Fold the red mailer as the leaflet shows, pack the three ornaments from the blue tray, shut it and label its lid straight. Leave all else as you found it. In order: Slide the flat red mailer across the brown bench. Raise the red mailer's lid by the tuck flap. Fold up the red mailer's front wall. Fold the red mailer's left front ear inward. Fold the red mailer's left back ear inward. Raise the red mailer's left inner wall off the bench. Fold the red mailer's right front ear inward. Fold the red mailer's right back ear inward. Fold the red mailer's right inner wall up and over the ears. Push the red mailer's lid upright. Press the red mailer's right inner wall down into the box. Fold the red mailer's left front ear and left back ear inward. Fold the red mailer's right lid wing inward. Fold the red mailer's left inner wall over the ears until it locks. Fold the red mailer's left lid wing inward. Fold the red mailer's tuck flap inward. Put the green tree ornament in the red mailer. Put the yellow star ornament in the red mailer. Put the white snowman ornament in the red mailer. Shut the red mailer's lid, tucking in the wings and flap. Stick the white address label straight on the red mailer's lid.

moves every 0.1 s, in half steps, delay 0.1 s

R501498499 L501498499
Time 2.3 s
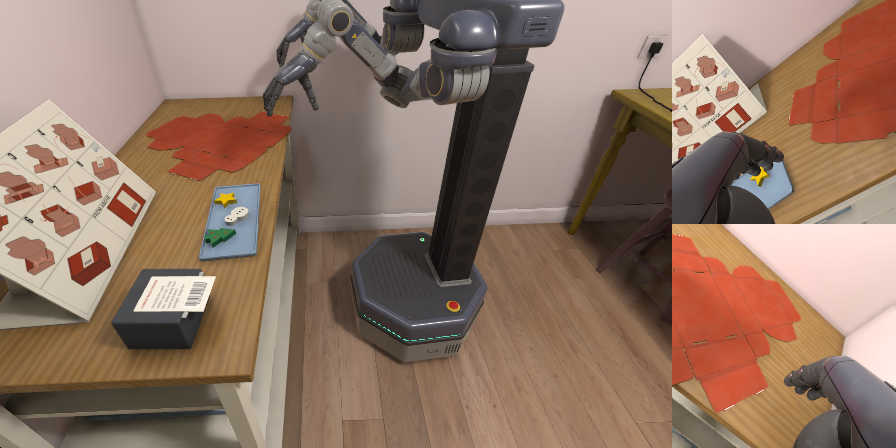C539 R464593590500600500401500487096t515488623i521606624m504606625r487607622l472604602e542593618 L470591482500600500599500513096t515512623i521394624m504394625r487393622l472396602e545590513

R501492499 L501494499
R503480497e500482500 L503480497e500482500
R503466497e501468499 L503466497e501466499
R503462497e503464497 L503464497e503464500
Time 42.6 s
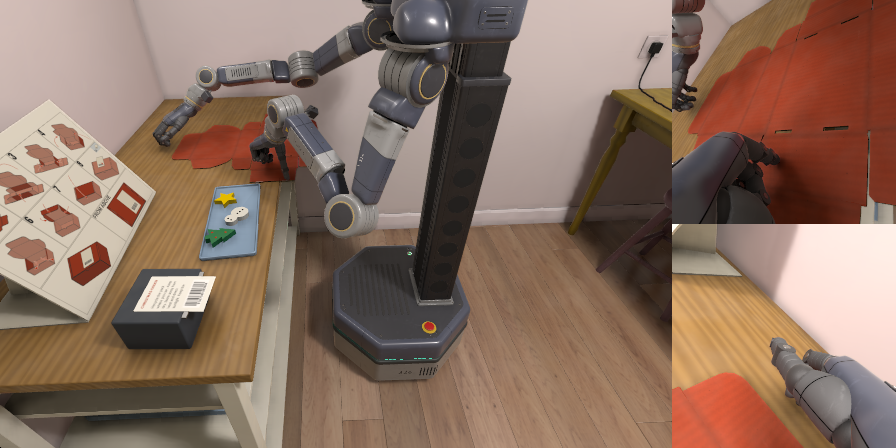C539 R370637520491598480412483455000t564595579i523581605m505584611r487578606l469569591e472590559 L453636481500600500567500426073t515513623i515394624m506456575r490460566l479461560e508620403

R500500494 L504508499498498513500e526510498
R500500494500498500500 L504508499501498516500e535516502
R503500494 L504508499501498516500i500498499
R503500494500498500500 L506508497501498516500
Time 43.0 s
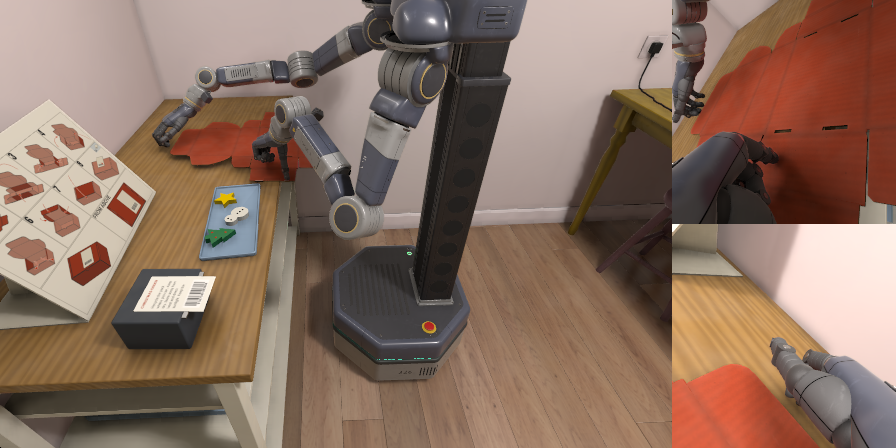C539 R370638519492598480413483454000t564595579i523581605m505584611r487578606l469569591e471590558 L454635481490600499568506426073t514512623i515392623m506456575r490460566l479461560e512622403

R504500496 L504508499501498513500t501496501i500499500
R507500496 L503508500500498511500t502497501i500501500
R517500498
R527500499 L500508500501500504500t503498501i500501501
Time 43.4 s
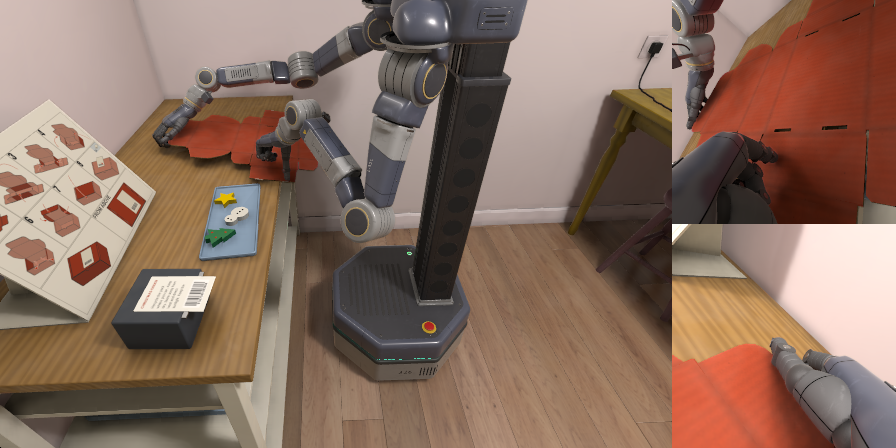C539 R371638518492598480413483454000t564595579i523581605m505584611r487578606l469569591e473591560 L454635481482598498568511427071t513511623i515393623m506456575r490460566l479461560e517624404

R528498501
R523498500500498500500 L500508497t504498500
R513498499 Lt504500500i501502501
R504500499 Lt504503499
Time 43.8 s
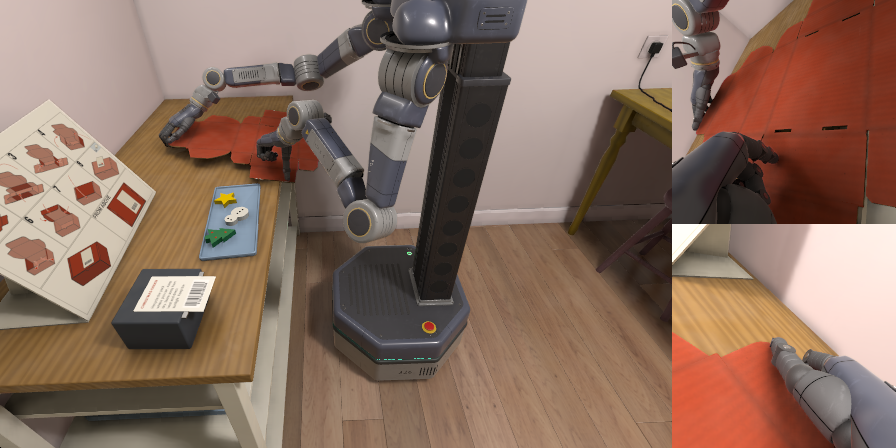C539 R376638519492598480413483453000t564595579i523581605m505584611r487578606l469569591e477594563 L454635481481598498568512427072t514511622i515392623m506456575r490460566l479461560e517624404

Lt504505498
Li500503501
hold
Lt504504499
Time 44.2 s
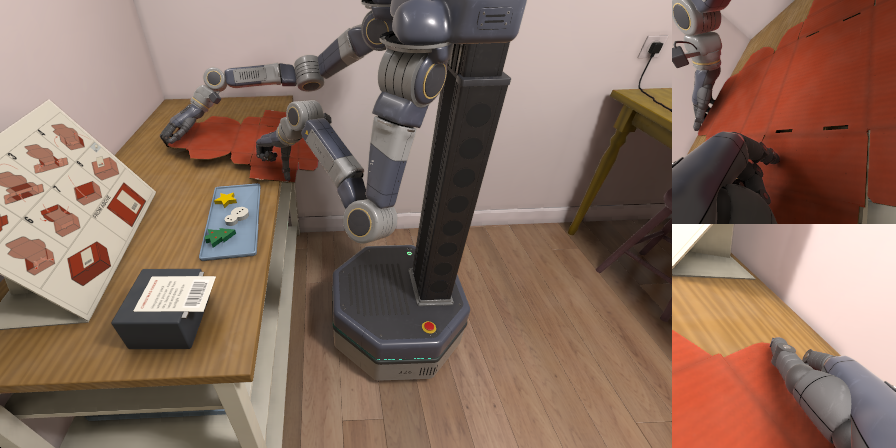C539 R376638519492598480413483453000t564595579i523581605m505584611r487578606l469569591e476594563 L454635481481598499567512427072t514512621i515394624m506456575r490460566l479461560e517624404

R504484502501500501500 L503510497502500496500
R511460506504502502500 L500510497502500493500i500502501
R517440506507502502500e505480528 L500512497500500489500
R521430505507500502500e505476531 L500514497500498486500
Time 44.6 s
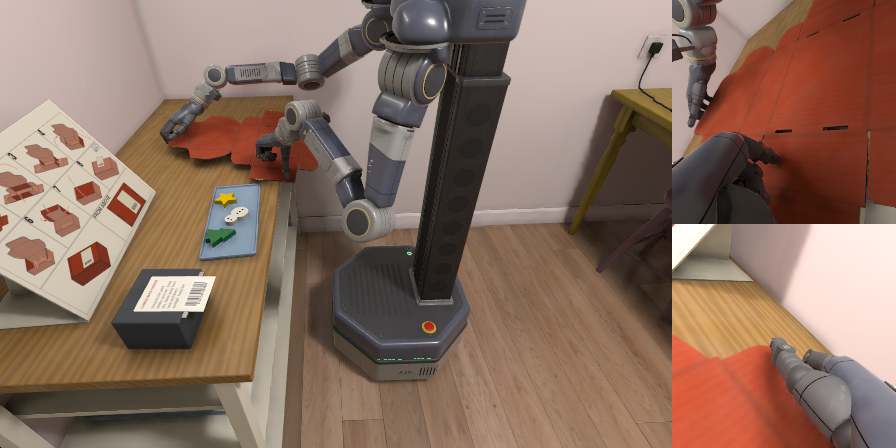C539 R377632520491598482413483453000t564595579i523581605m505584611r487578606l469569591e477592567 L454635481484599499568510427073t514513622i515394623m506456575r490460566l479461560e515623404

R527426502506500500500e505478528 L500516497502498484500i500503501
R531428501504500502500e506480527 L500516497502500484500t505504499
R535428499504500502500 L500518497500500483500
R541430499504500502500 L500518497499498484500
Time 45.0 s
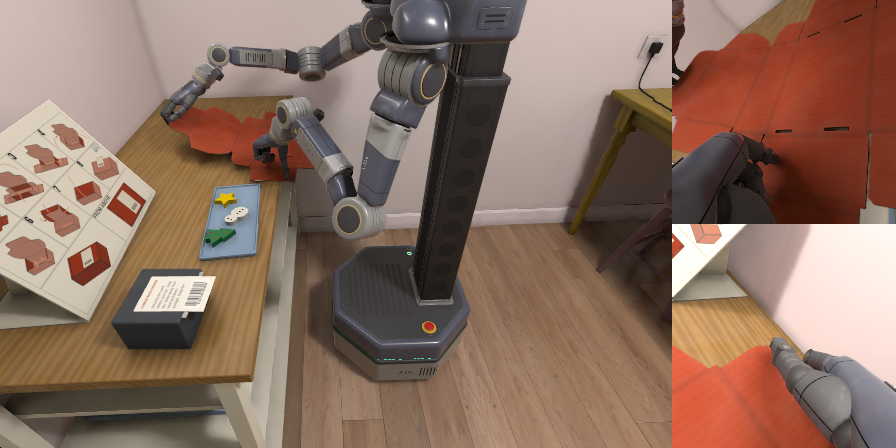C539 R383616521489598486413484453000t564595579i523581605m505584611r487578606l469569591e479588574 L453636481495600500568504427073t514513622i515394623m506456575r490460566l479461560e510621403

R544434502504500502500i500499500 L502518496500498489500t506503499
R547436502506498500500
R552440503506496500500e512480527 L503518497499498496500i500503501
R556444504503494500500i499499499e515478530
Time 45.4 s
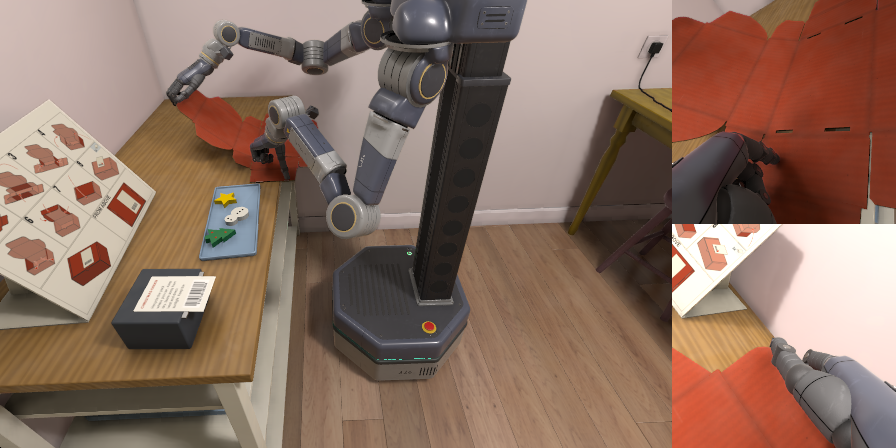C539 R393602521488599490414485452000t564595579i523581605m505584611r487578606l469569591e482584580 L453636481500600502568501427074t515514622i516394624m506456575r490460566l479461560e508620403

R559448504503490500500 Li500503501
R561452503504488502500
R562458504501488501500
R566462506498486504500 L506518497
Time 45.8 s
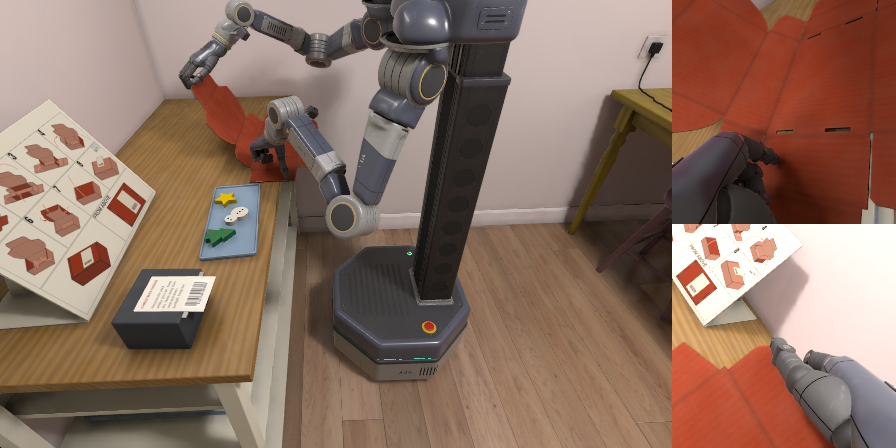C539 R406591523488599492418485445000t564595579i522581605m505584611r487578606l469569591e487582585 L453636481500600502568501427074t515514621i516394624m506456575r490460566l479461560e508620403

R569468506496482504500i501499499
R569474506496482504500e538510522
R569480506496482504500e541512522
R572484506496482504500i500499500
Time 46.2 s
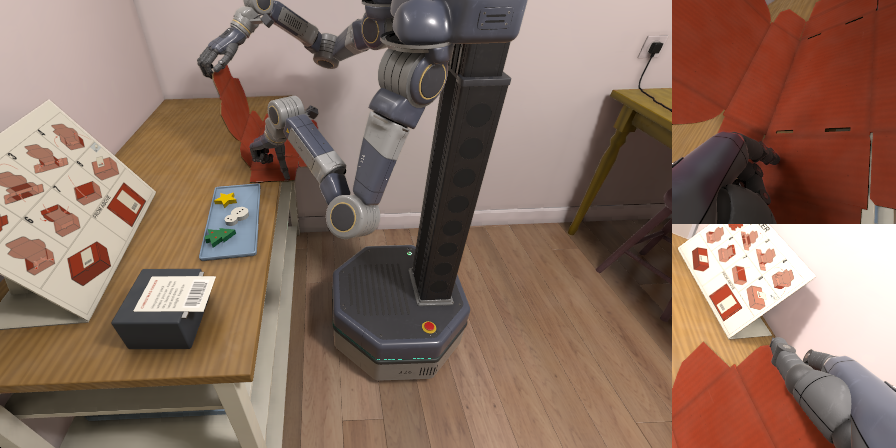C539 R421585524485598488426481436000t564595579i523580604m505584611r487578606l469569591e495585591 L453636481500600502568501427074t515514621i516394624m506456575r490460566l479461560e508620403

R573490504496482504500
R573496504494482503500 Li499504501
R573500504494482503500 Li499505501
R573506504494484503500e554534501
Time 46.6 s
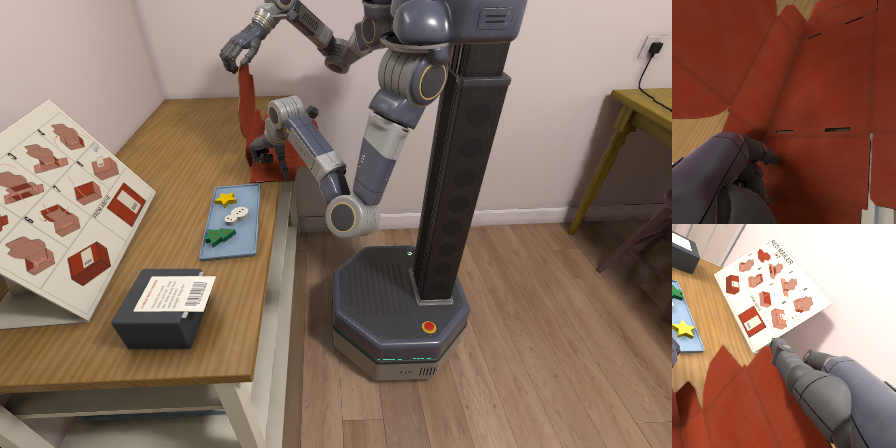C539 R437583526484597482436476427000t564595579i523580605m505584611r487578606l469569591e506592592 L453636481500600502568501427074t515514621i515394624m506456575r490460566l479461560e508621403

R573512504494484503500e560540496 Li499506501
R573518504493482504500e561546486 Li500507502
R571524504493482504500e563550479 Li500509502
R568528504494482503500 Li500511503
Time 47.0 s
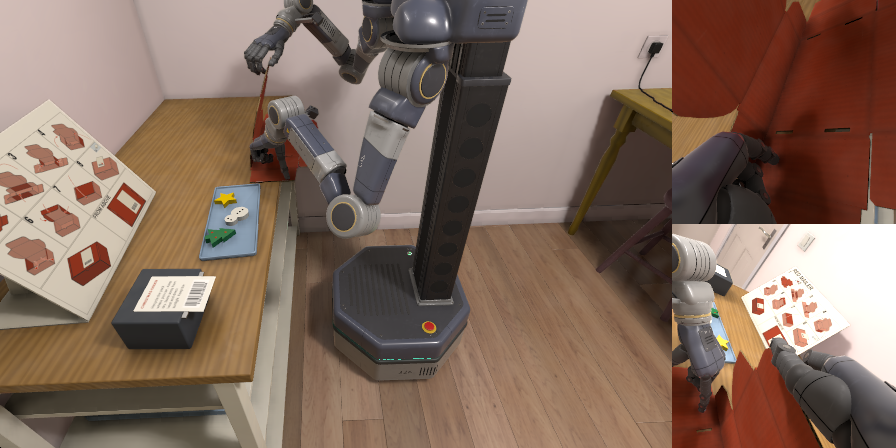C539 R454586527483595475447470421000t564595579i523580605m505584611r487578606l469569591e520602589 L453636481500600502568501427074t515514621i515394623m506456575r490460566l479461560e508620403

R566534503494482503500 Li500512503
R565540501493482504500 Li500514504
R559542501493482504500
R554542501493484501500 L506518494496498496500
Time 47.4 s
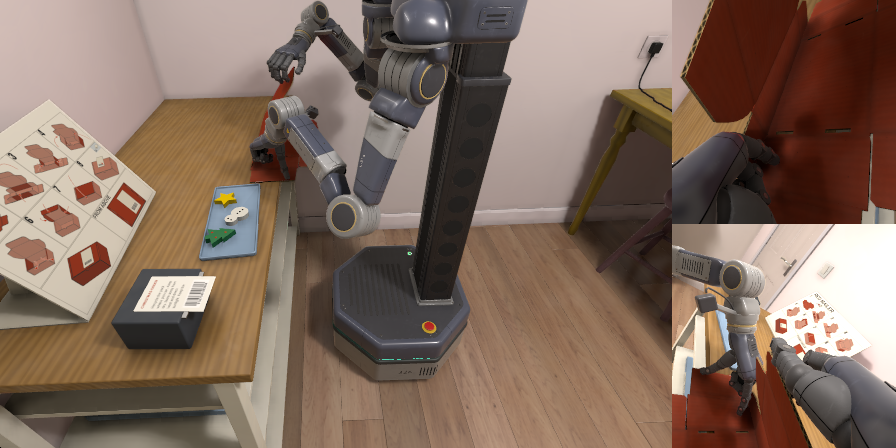C539 R468594528483593467459463416000t564595579i523580605m505584611r487578606l469569591e534615577 L453636481500600502568502427074t515515621i515395624m506456575r490460566l479461560e508621403

R538530499496488501500
R514508497500496500500
R487484498503504497500i500500501
R465460498504512496500e465454567
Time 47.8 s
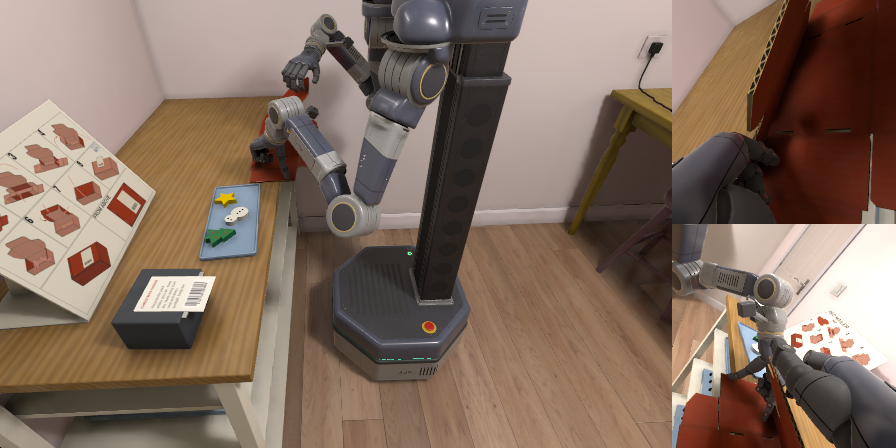C539 R474599528485592464465461415000t564595579i523580604m505584611r487578606l469569591e537618573 L453636481500600502568502427074t515515621i515396624m506456575r490460566l479461560e508620403

R455442496501518499500
R458436493496520504500
R468438492489520508500
R476440492481520512500 Lt505501499
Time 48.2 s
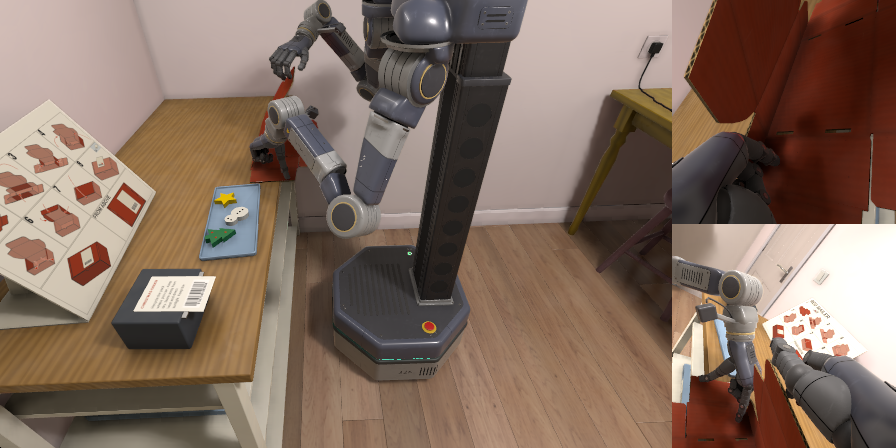C539 R464586527480592465454460421000t564595579i523580605m505584611r487578606l469569591e528609584 L453636481500600502568502427074t515515621i515396624m506456575r490460566l479461560e508620403

R483450494481516512500i500500499
R489466494487510510500 Li501513503
R494482494494506506500 L506516494t504501500
R502492493500502500500 L506514494
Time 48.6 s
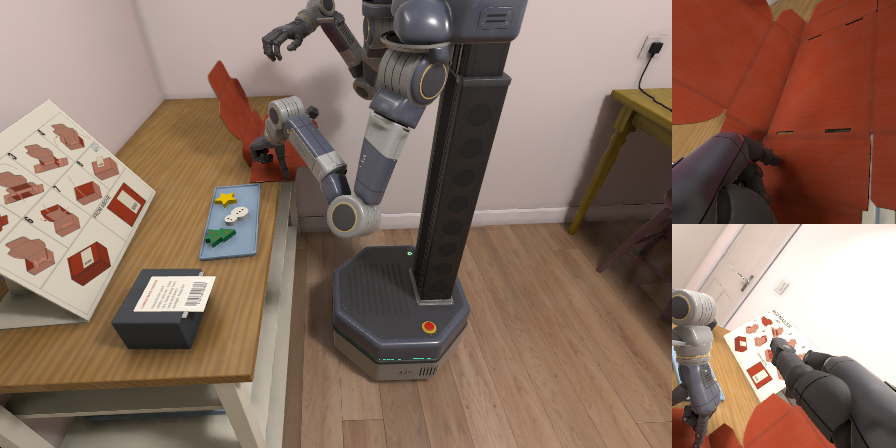C539 R460577526469585458450448431000t564595579i523580605m505584611r487578606l469569591e527609584 L453636481499600502568502427074t515515620i515396624m506456575r490460566l479461560e508621403

R509494486507500496500 L507502496t503502500i500513503
R518492475514500489500e481454541 L507482496
R519492474516500488500e476446545 L507458496497494497500t501500500
R513494482510500493500 L507432499499486501500t498497502i500499500
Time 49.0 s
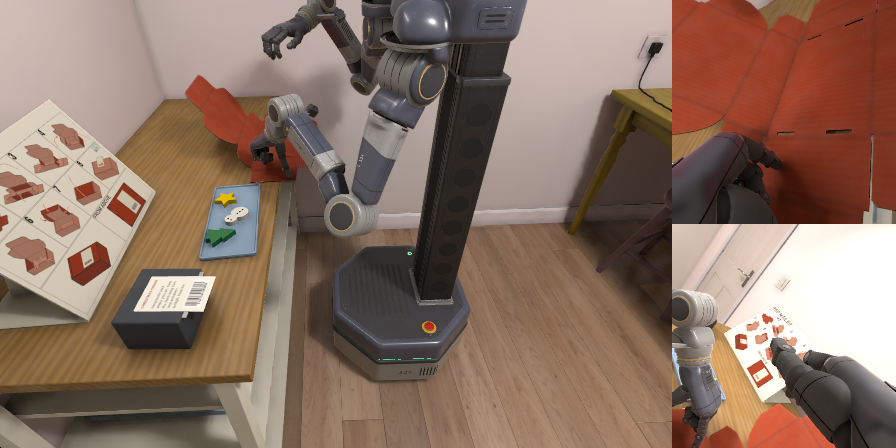C539 R463575522474590464447456428000t564595579i523580605m505584611r487578606l469569591e523601591 L453633481501600501569500428070t518516621i516407627m506456575r490460566l479461560e504619403

R509496492506500497500 L508426500499482501500i499489498
L508436500499484501500t498497502i500488497
L507458499500488500500i500492498
L504482499500494500500t499500500i500496499
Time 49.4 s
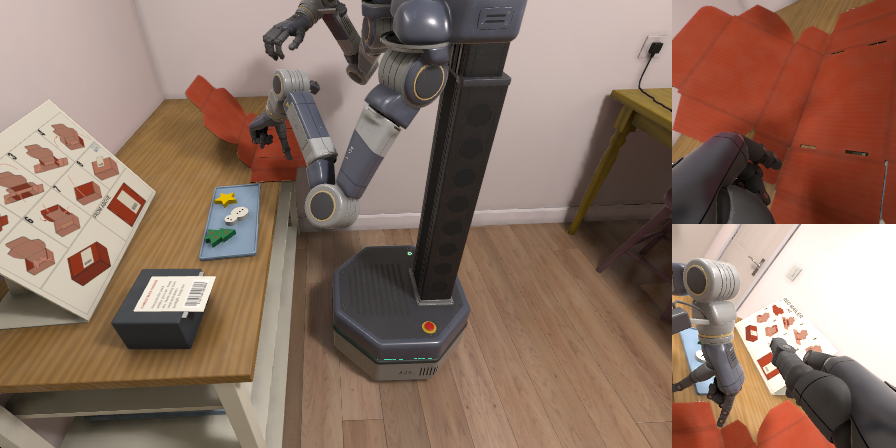C539 R464575521476592468446460426000t564595579i523580605m505584611r487578606l469569591e522599593 L455619481500600500577500436071t516512623i515397624m506456575r490460566l479461560e495614405

hold
hold
hold
B496500500
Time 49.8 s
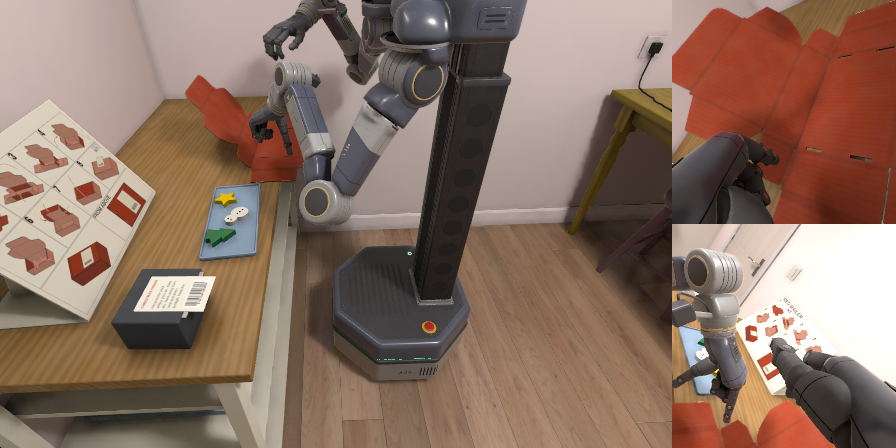C539 R464575521476591468446460426000t564595579i523580605m505584611r487578606l469569591e522599593 L455617481500600500578500438072t515512623i515394624m506456575r490460566l479461560e494614405

B484500501
R504498499 B468500502
B456499502
B454499502
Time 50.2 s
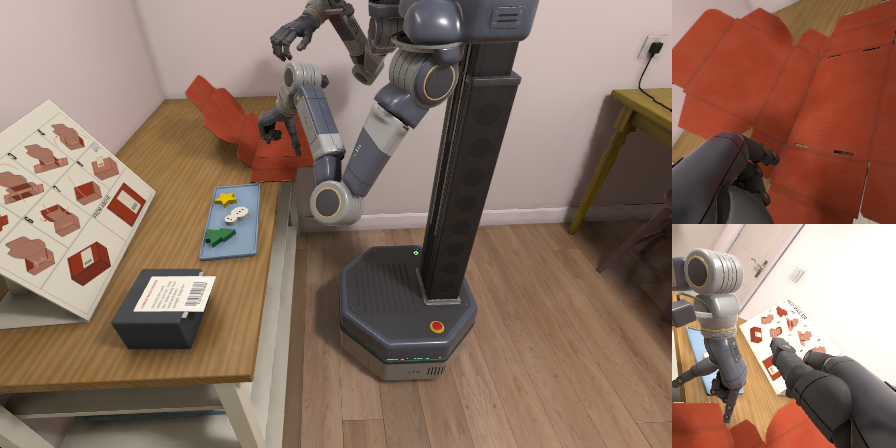C539 R476575521476592468446460426000t564595579i523580605m505584611r487578606l469569591e534599593 L467618481501600500578500438072t515512623i515394624m506456575r490460566l479461560e507614406

B460500501
B473500501
hold
hold
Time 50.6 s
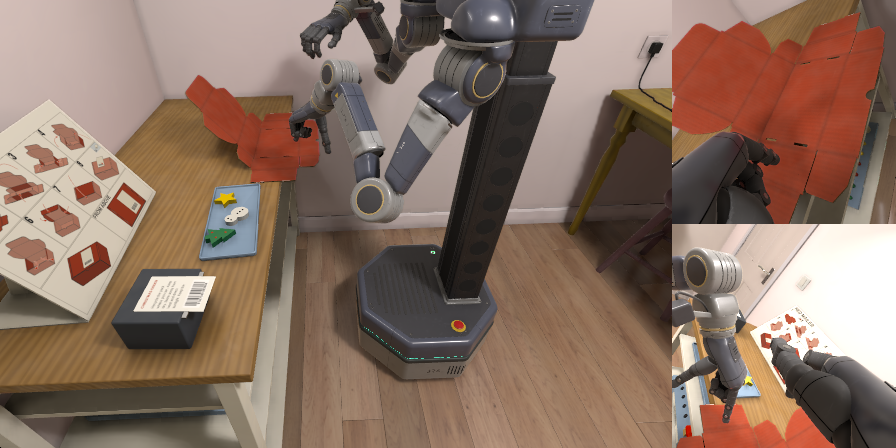C539 R490574522475591467446459426000t564595579i523580605m505584611r487578606l469569591e546599593 L481617481500600500579500438072t515512623i515394624m506456575r490460566l479461560e520614406

hold
hold
hold
hold
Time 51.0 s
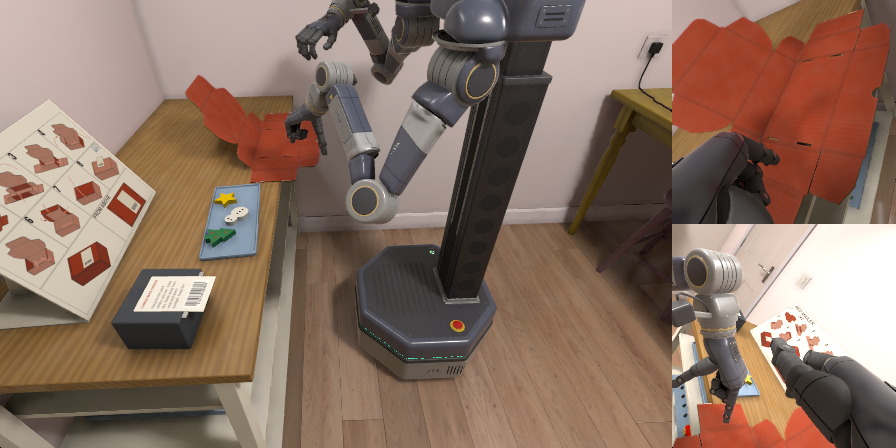C539 R487575521476591467446460426000t564595579i523580605m505584611r487578606l469569591e545599593 L479618481500600500579500438072t515512623i515394624m506456575r490460566l479461560e519614406

hold
hold
hold
hold
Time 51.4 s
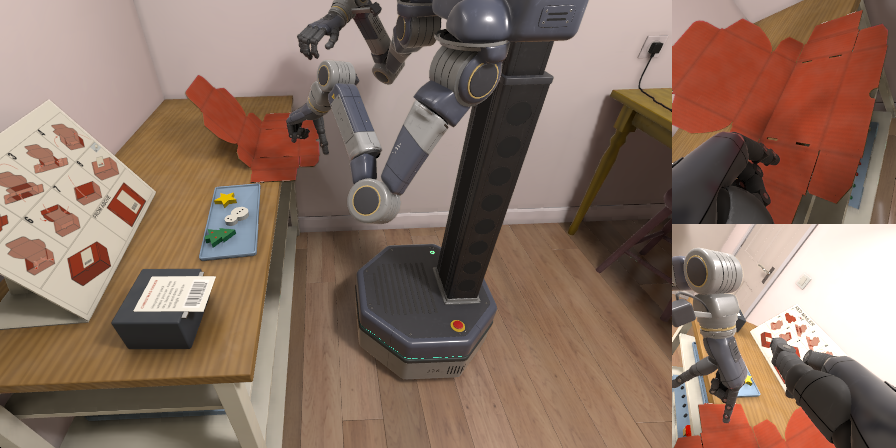C539 R488575522476591467446460426000t564595579i523580605m505584611r487578606l469569591e545599593 L479618481500600500579500438072t515512623i515394624m506456575r490460566l479461560e519614406

Rt500500501i500501501
Rt508489508i499503508m500495499r500499500
Rt511460527i497512517m500481495r500491497l501495498
Rt492430540i494520517m501467477r501473485l504483492
Rt452412536i494517510m501469471r503467471l507474481
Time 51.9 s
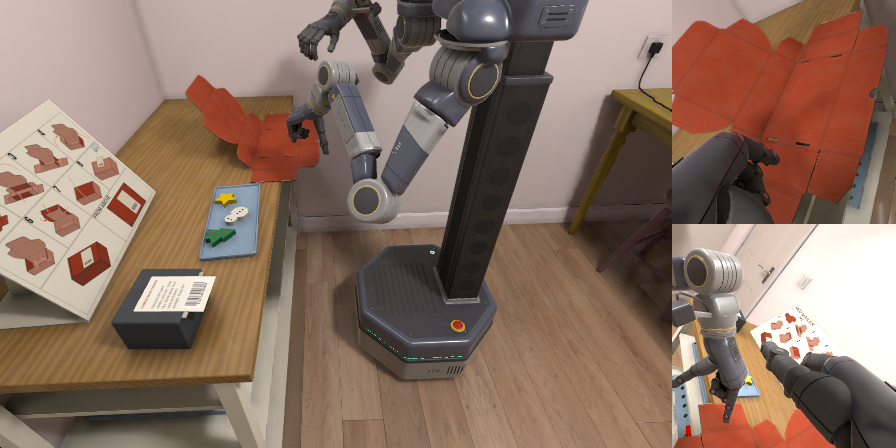C539 R488575522476591467446460426000t575571597i521590619m505571607r486572603l469565590e545599593 L479618481500600500579500438072t515512623i515394624m506456575r490460566l479461560e519614406

Rt447436519m502482476r504476469l507478476
Rt459461502i498504499r503490480l506488481
Rt482483496i499502499m500498493r500497492l505497490
Rt491492497m500498495r500498495l502500494
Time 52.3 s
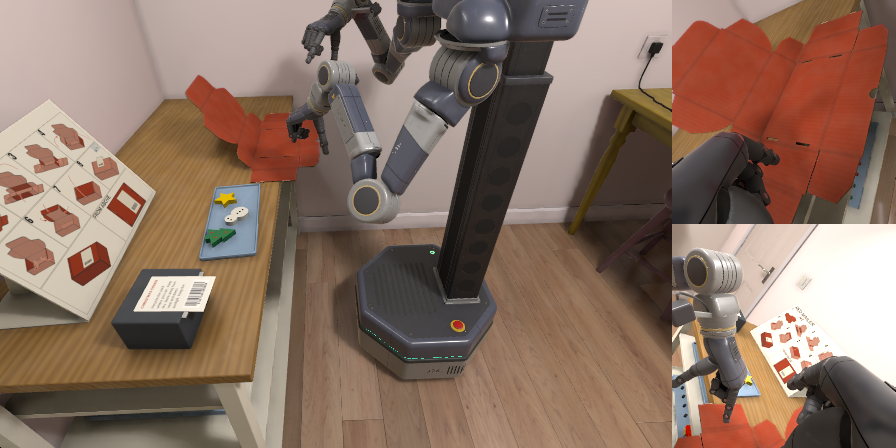C539 R488575522476591467446460426067t521493625i516603624m506545579r490542571l477539565e545599593 L479618481500600500579500438072t515512623i515394624m506456575r490460566l479461560e519614406

Rr500499496l502500496
hold
hold
hold
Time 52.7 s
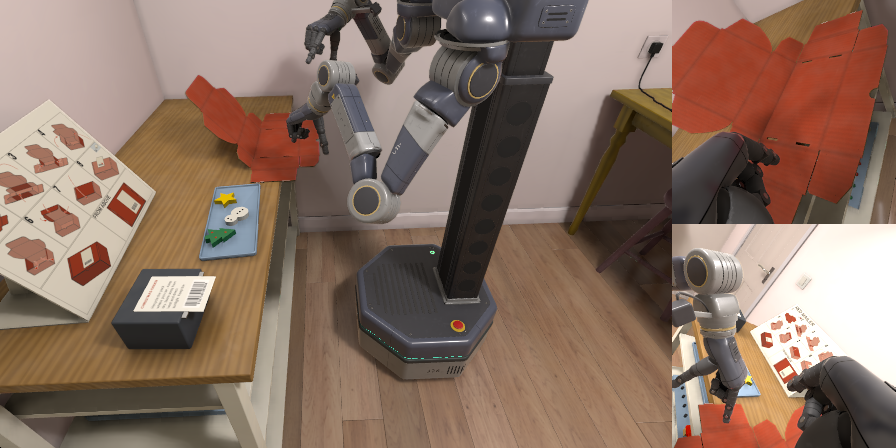C539 R488575522476591467446460426071t514488622i515603625m506544575r490540566l479539560e545599593 L479618481500600500579500438072t515512623i515394624m506456575r490460566l479461560e519614406

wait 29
R497502500 L503500503501498501500t500497501i500501500
R479524507506492497500 L505506520504490507500t500486502i500509502
R460550513511486495500 L508514543505482514500t500484500i500512501
R446568519516482493500 L510522557507474519500t500487498i500510500
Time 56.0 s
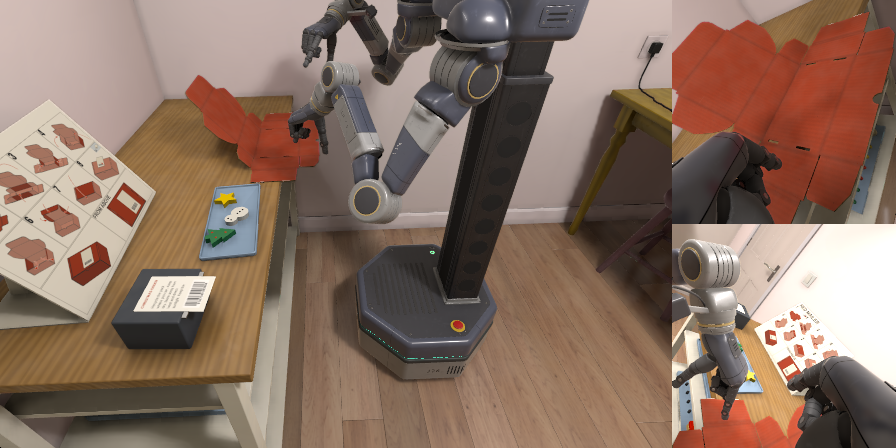C539 R483581523480593470450464422071t514488622i515603624m506544575r490540566l479539560e543600592 L480619486495600502583506444055t515500625i515405627m506456575r490460566l479461560e520615409

R439576523517480495500 L511524561509472521500t500491492i500506498
R437576521517480495500e472494497 L513522563509472524500t500490486i500508488
R439576520519480493500 L513522563509470524500t500492490i500509489
R437576521519478493500 L514522564509470521500t500495500i500508497m500500498r500500499l500500499e493502554
